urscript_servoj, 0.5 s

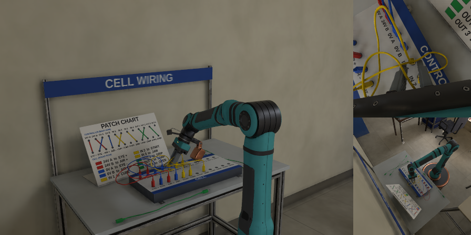R joints 13 -6 115 32 71 83, 600 -14 79, 16 47 -87, 95 -30 1, 23. Camera -680 878 694, 79 -57 -24, -59 -81 -2
servoj([0.2343, -0.1034, 2.0158, 0.5557, 1.2320, 1.4525])
rq_move(202)

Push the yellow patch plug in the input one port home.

servoj([0.3331, -0.1335, 1.8659, 0.5267, 1.4368, 1.4699])
